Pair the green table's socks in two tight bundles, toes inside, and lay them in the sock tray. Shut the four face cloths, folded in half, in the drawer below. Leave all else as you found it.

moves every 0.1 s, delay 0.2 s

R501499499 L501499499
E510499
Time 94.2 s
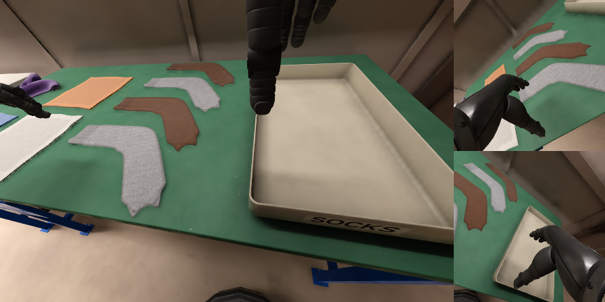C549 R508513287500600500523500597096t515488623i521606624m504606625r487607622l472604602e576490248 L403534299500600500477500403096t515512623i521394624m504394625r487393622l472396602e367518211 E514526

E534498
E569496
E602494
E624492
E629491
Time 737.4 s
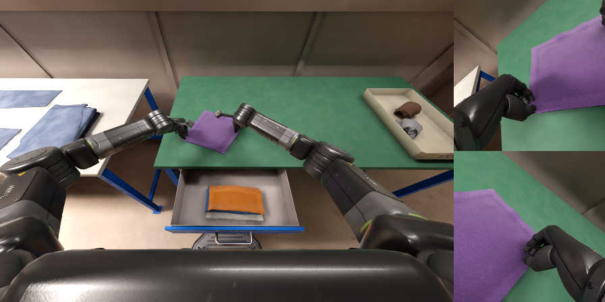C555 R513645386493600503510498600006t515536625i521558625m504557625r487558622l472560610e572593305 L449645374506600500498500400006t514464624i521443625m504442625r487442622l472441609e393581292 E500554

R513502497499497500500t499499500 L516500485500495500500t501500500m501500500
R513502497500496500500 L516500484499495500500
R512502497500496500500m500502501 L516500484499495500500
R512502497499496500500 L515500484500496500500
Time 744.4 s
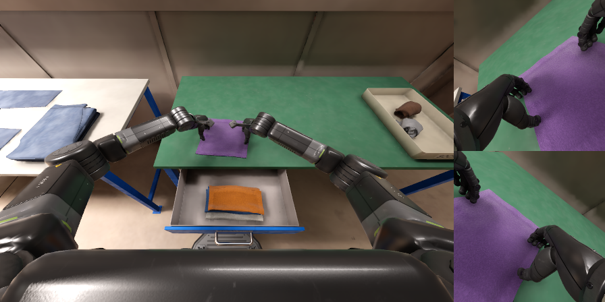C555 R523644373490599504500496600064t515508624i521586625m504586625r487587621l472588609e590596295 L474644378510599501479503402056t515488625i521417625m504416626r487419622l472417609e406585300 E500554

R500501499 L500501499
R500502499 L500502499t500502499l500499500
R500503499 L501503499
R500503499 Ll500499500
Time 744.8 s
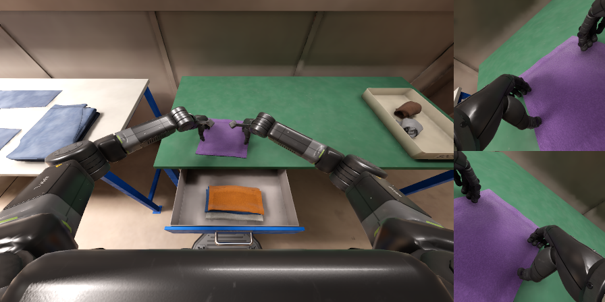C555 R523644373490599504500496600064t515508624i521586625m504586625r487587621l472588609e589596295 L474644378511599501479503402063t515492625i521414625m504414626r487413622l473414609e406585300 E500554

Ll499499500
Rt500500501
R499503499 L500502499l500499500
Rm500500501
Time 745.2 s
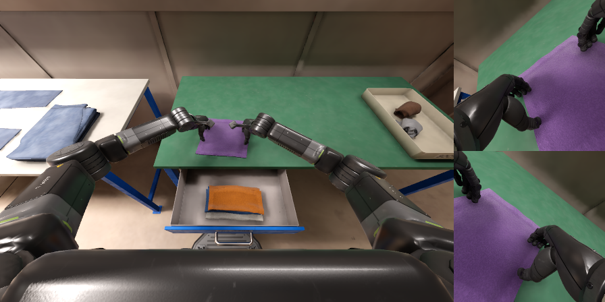C555 R523645373490599504500496600064t515508624i521586625m504586625r487587621l472588609e589596295 L474645379510599501479503402064t515493624i521414625m504414625r487413622l473412609e406586300 E500554

R500503499 Lt500501501
hold
Lm500499500
Rm500501500 Lt501501500
R500503498t500499500i500499500m500500499r500497500l500497500 Lm500500499r500504500l500504500
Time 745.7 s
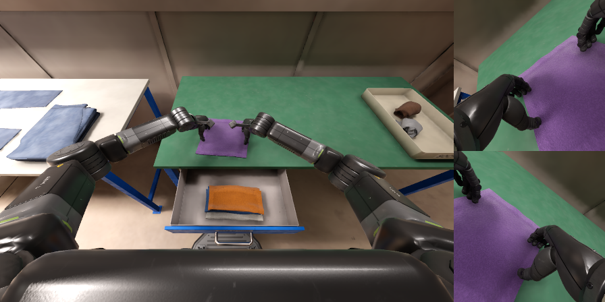C555 R523645374489599503500497600064t515507625i521586625m504586626r487587621l472588609e589596296 L474645379511599501479503402064t515493625i521414625m504414625r487413622l473411609e407586301 E500554

R500503497t501507500i500495500m500498499r500494500l500494500 L500503498t501492500i500504500m500503500r500506500l500506500
R500503496t501519499i500490500m500494500 L500502497t501480498i500510499m500506499
R500502496t503532495i500484499m500491499r500496500l500497500 L499502496t502467494i500517498m500510499r500503500l500503500
R501502497t503536491i500481497m500488498r500495500l500496500 L499503497t503465491i500519497m500513498r500505500l500505500
R501502497t502524493i500484497m500487498r500490500l500491500 L499502497t502479494i500515498m500512499r500510500l500509500
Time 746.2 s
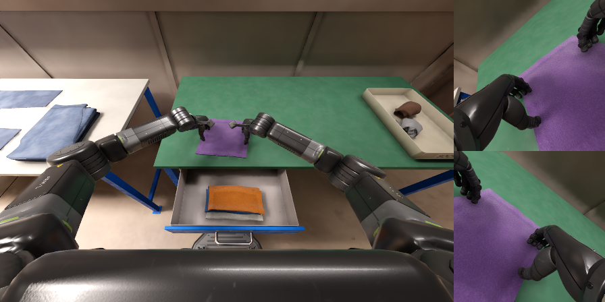C555 R523645373489599503500497600056t515512625i521581625m504584625r487582621l472583609e589596296 L474645378510599501479503402054t515487624i521418625m504416625r487418622l473417609e406586301 E500554

R500501497t500505499i500492499m500489500r500488500l500488500 Lt500497500i500507499m500509500r500512500l500511500
R500501496t499492504i500499501r500489500l500489500 L500501496t499508504i500502501m500506501r500511500l500510500
R500502496m500497501 L499501496t499508504i500500501m500503501
R500502496500500500500t499489503i500504501m500501501r500500501l500501500 L499502496501500500500t499511503i500496501m500499501r500500499l499500500
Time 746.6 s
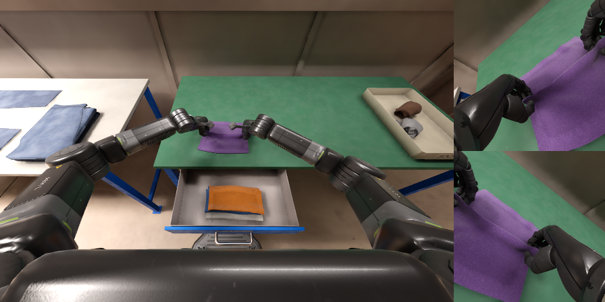C555 R523645372490599504500496600007t517544618i521563623m504569623r487571621l472574609e589597294 L474645377511599501479504402008t517456618i521436623m504431623r487428622l473426609e406586299 E500554

R500502496t499488503i500506501m500503501r500504500l500504500 L499502496t499512503i500494501m500497501r500497500l500497500
R500503496500500500500t499488503i500507501m500504501r500505500l500505500 Lt499513503i500494501m500496501r500496500l500496500
R500503496t499494502i500503501m500502501r501500500l500499500 L499503496t499506502i500497501m500498501r500502500l500502500
R500503496t499501500i500498500m500500501r500495500l500494500 Lt499499501i500502500m500500501r500505500l500505500
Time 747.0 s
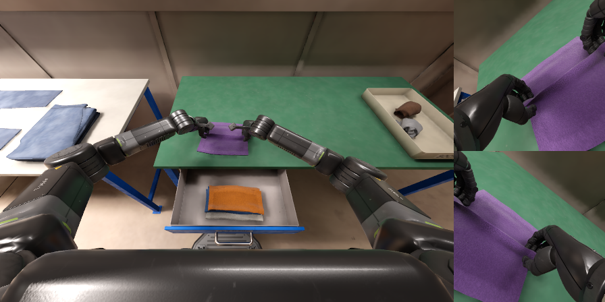C555 R523645372490599504500496600020t516532622i521566624m504568624r487567622l473570609e590597294 L474645377511599503478505402018t516467622i521434624m504432624r487432622l472430609e405586299 E500554

R501503496500500500500t500509498i500493499m500497500 L499504496t500490498i500507499m500503500
R501504496t501518494i500489497m500494498 L499504496t501481493i500512497m500506498
R501503496t503526489i499485495m500492497r500498500 L499503496t503473488i499515495m500509497r500502500l500502500
R500502496t503522490i499487496m500493498r500498500l500499500 L499502496501500500500i499512496m500508498
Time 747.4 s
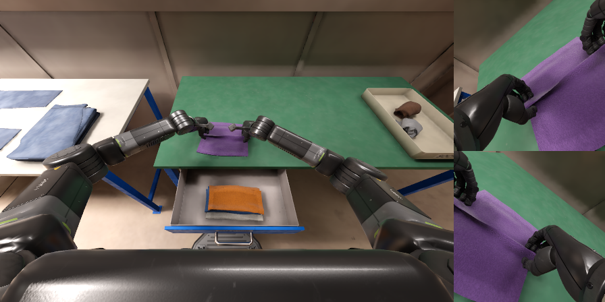C555 R523645371490599505500495600020t515532623i521566625m504569625r487566622l473567610e590597294 L474645376511599503479505402019t516467623i521434625m504431625r487435622l472433609e405587299 E500554

R500502496500500500500m500494499r500498500l500498500 L499502496t502483492i500512496r500502500l500502500
R501502496t503518491i500487496m500495499r500498500l500498500 L499502496t502483492i500513496m500506499l500502500
R501503495t503519491i500486496m500494499r500497500l500497500 L499502496t502482492i500514496m500506499r500502500l500503500
R501503496500500500500i500485495m500494499l500497500 L499503496i499515495m500507498r500502500
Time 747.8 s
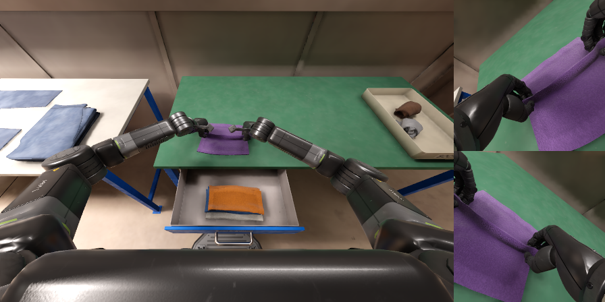C555 R523645370490599506500494600003t516544620i520561623m504562623r487563621l473565609e590598293 L474646375511599504478506403002t516455619i521438623m504437623r487438622l472435609e404587298 E500554

R500503496t503520490m500494499r500497500l500497500 L499503496500500501500t502481491i499516495m500507498r500503500l501503500
R500503496500501499500t503521490i499484495m500493499 Lm500507498
Rl500498500 L499503496i499517494r500502500l500502500
R501503496500500500500i499483494m501493498r500498500 L499504497500499500500t503480490i499518494m500508498
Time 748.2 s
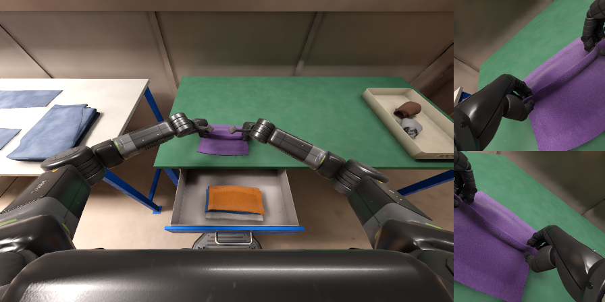C555 R523645369489599507500493600002t516544620i521561624m504561623r487560621l473561609e591598293 L474645375511599504478507403001t516454620i521438624m504438623r487440622l472438609e403587298 E500554

R501504497t503523488i499482493m501492497r500497500l500498500 Lr500501500l500501500
Lm500508497r500501500l500501500
Lt503479489i499519493m500509497r500502500l500502500
L499504498
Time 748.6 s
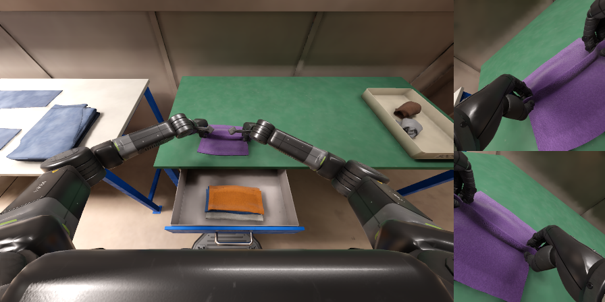C555 R523645369490599508500492600001t516544621i521561625m504560624r487557621l473559609e591598292 L474645374511599505479508403000t516454620i521438625m504439624r487442622l472440609e403588297 E500554

Rl500499500
Lt503478489
Ri500481493 L498504498
R501503498 L498503498t503478488m501509497
R500498498 L498498498i500520493r500501500l500501500
R500491498 L499491498499500500500
R499480498499499500500 L499481498498500500500t503477488i500520492
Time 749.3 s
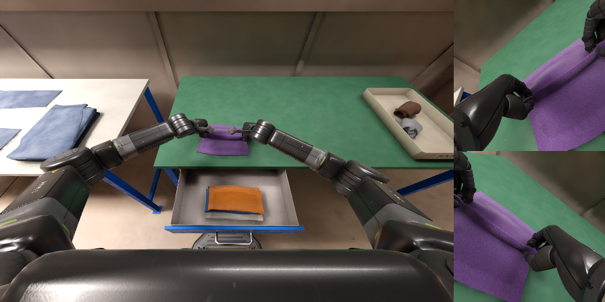C555 R523645369490599508500492600001t516544621i521561625m504560624r487556621l473558609e591598293 L474645374511599505479508403000t516454621i520438625m504440625r487444622l472442609e403588297 E500554

R500470499499499501500t503524488m500492497 L500471498499500499500i499520492m500510496r500501500l500501500
R500463498499498501500 L501464497t503476487
R501463497r500499500l500499500 L502463495499499499500
R502462495500498500500t503524487i499480493m500491497 L503461493i501521492
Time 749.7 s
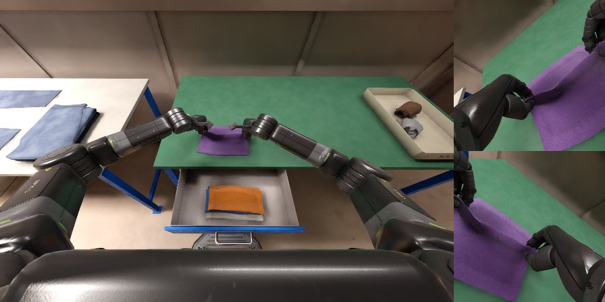C555 R523638368489599506499494600001t516544621i521561625m504559624r487556621l473558609e592596293 L474638373512599504479506402000t516454621i520439626m504441625r487445622l472444609e402585297 E500554

R503462494500498500500e509483506 L504462490499498500500e495483504
R504468491500497500500t503525487i499480492r500499500l500499500 L504468487500498500500
R505476489i498480491m501491496 L504476485500498500500r500501500l500501500
R506485484499498500500t503526486i498480492r500499500 L505485480500498500500
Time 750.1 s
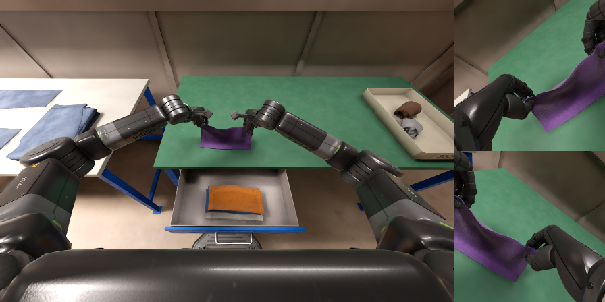C555 R523624367489599506497494600000t517544622i522560626m504559625r487555621l473557609e595591295 L475624370512599503481506402000t517454621i523440626m503442625r487446622l472444609e399580298 E500554

R506490480500498500500 L506490476500498500500
R508494474500498500500 L508494470500498500500
R508496470500498500500 L508495466500498500500
R509496466500498500500l499499500 L509496462500498500500
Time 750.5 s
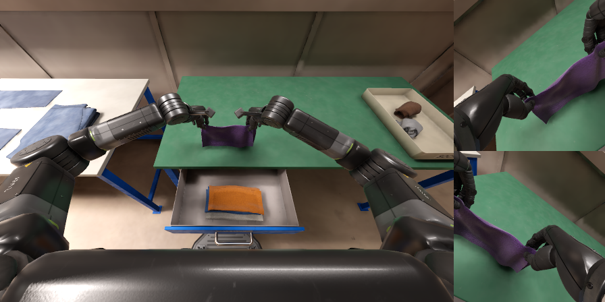C555 R525618361489599505494494600000t517544622i522560626m504559625r487554621l473556609e599588294 L476619363512599504484506402000t517454621i524440626m503442625r487447622l472445609e397578298 E500554

R509496464500498500500 L509496461e497503496
R508498464500498500500 L509498462500499500500e499501498
R507499465500498500500 L508499463500499501500
R506502465500498500500 L506502463501499501500
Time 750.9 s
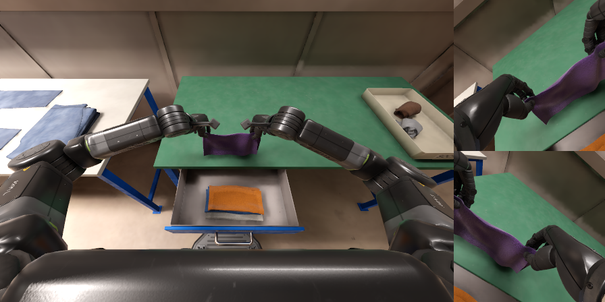C555 R529617348488599506492493599000t517544622i522560626m504559625r487554621l472555609e606589289 L480617349512599505486506401000t517454621i524440626m503442625r487447622l472445609e396580296 E500554

R506504464501499500500e516499482 L506505462
R506507463502499500500m500491496 L506508462502500500500
R505510463502499500500 L505509463502500500500
R504512468502499500500 L504511468502500500500
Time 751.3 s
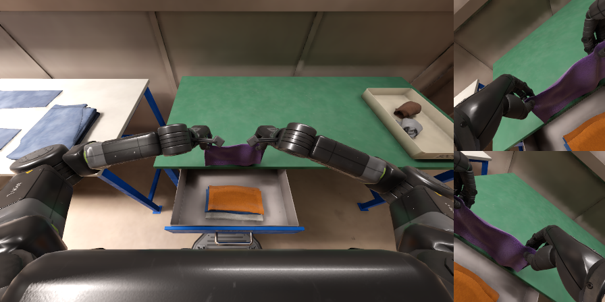C555 R531618335488599507490492599000t517544622i522560626m504559625r487554621l472555609e612589282 L482619335511599506487508401000t517454621i524440626m503442625r487447622l472445609e395582294 E500554

R503514474503499500500 L503514474503500500500
R502519481507500499500 L502520481507500500500t502476487
R500525485511500500500 L500525485511500500500
R499530489514500500500 L500530488514500500500e497520482
